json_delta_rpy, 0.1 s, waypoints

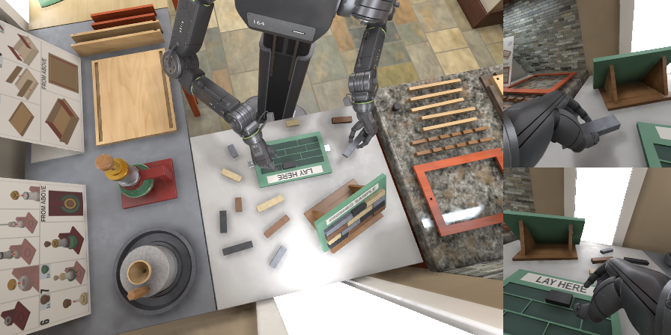R 426 94 61, -13 55 -82, 94 34 8, 18, tips 13 18 104, 13 61 105, 6 36 62, -8 34 55, -18 33 49. L 286 338 67, 54 -16 -82, -45 -89 -12, 9, tips 13 -24 104, 13 -54 105, 5 -37 54, -8 -33 49, -18 -33 44. Base. Camera 718 96 938, -27 -8 -96, -29 96 0

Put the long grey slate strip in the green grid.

{"right": {"position": {"x": 15.6, "y": -39.6, "z": 8.9}, "rotation": {"roll": -3.6, "pitch": -0.8, "yaw": -6.4}, "thumb": {"thumb_x": 0.1, "thumb_y": -0.2, "thumb_z": 0.0}, "middle": {"middle_x": 0.0, "middle_y": 0.0, "middle_z": 0.1}, "ring": {"ring_x": 0.0, "ring_y": -0.1, "ring_z": 0.4}, "little": {"little_x": 0.0, "little_y": 0.2, "little_z": -0.3}}, "left": {"position": {"x": 24.8, "y": -38.1, "z": 11.3}, "rotation": {"roll": 4.5, "pitch": 1.0, "yaw": -9.0}, "grip": 0.00, "thumb": {"thumb_x": 1.2, "thumb_y": -11.2, "thumb_z": -2.9}, "index": {"index_x": 1.6, "index_y": 10.2, "index_z": -3.2}, "middle": {"middle_x": 0.0, "middle_y": -0.8, "middle_z": -1.3}, "ring": {"ring_x": -0.1, "ring_y": 0.1, "ring_z": 0.0}, "little": {"little_x": 0.0, "little_y": -0.9, "little_z": -0.6}}, "base": {"forward": 0.2, "left": -0.3, "turn_left": 0.0}}
